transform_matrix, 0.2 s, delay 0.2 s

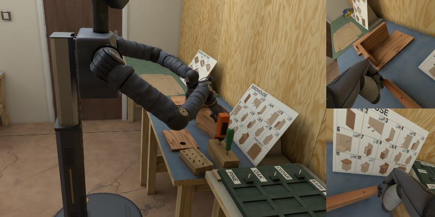R 626 -81 99, 4 20 -98, 89 -45 -6, 0, tips 21 44 80, 18 45 124, 6 44 74, -10 40 66, -23 38 59. L 577 130 103, 14 -25 -96, -22 -95 22, 0, tips 21 -44 80, 17 -49 125, 6 -43 75, -10 -40 66, -22 -39 60. Base. Camera 45 -1281 723, 21 90 -39, 98 -21 6
right matrix: 0.448 0.893 0.040 0.626 0.872 -0.446 0.202 -0.081 0.199 -0.055 -0.979 0.099; gripper: 0.000; thumb: 0.021 0.044 0.080; index: 0.018 0.045 0.124; middle: 0.006 0.044 0.074; ring: -0.010 0.040 0.066; little: -0.023 0.038 0.059
left matrix: 0.965 -0.224 0.138 0.577 -0.185 -0.950 -0.250 0.130 0.187 0.216 -0.958 0.103; gripper: 0.000; thumb: 0.021 -0.044 0.080; index: 0.017 -0.049 0.125; middle: 0.006 -0.043 0.075; ring: -0.010 -0.040 0.066; little: -0.022 -0.039 0.060
base: 0.000 0.000 0.000

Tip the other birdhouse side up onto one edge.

right matrix: 0.447 0.893 0.040 0.628 0.872 -0.446 0.203 -0.089 0.199 -0.056 -0.978 0.121; thumb: 0.022 0.044 0.081; index: 0.017 0.046 0.124
left matrix: 0.965 -0.225 0.139 0.575 -0.185 -0.950 -0.252 0.138 0.188 0.217 -0.958 0.125; thumb: 0.021 -0.045 0.080; index: 0.017 -0.050 0.125
